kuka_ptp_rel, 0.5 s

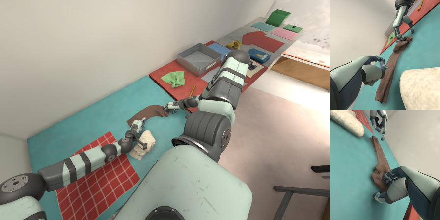R joints 148 76 -47 114 -39 -2 -109, 318 -395 819, 21 9 -97, 88 42 23, 40, tips 13 13 105, 18 66 106, 3 66 105, -10 66 102. L joints 82 1 53 100 -6 38 -85, 381 -186 848, 18 -31 -93, -43 83 -36, 0, tips 27 -66 79, 24 -92 102, 5 -34 53, -8 -32 49. Torso joints 772. Base. Head -52 58. Camera 96 -58 1491, 33 -42 -85, -79 -62 0

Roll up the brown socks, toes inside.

R: PTP_REL {A1 0.02, A2 1.85, A3 0.09, A4 -1.06, A5 -1.91, A6 -1.50, A7 -0.69}
R: GRIP(26.2)
R: SET_thumb({thumb_x 0.0, thumb_y 7.2, thumb_z 0.0})
R: SET_index({index_x 0.0, index_y -9.0, index_z 0.0})
R: SET_middle({middle_x 0.0, middle_y -7.0, middle_z 0.2})
R: SET_ring({ring_x 0.0, ring_y -6.7, ring_z 0.0})
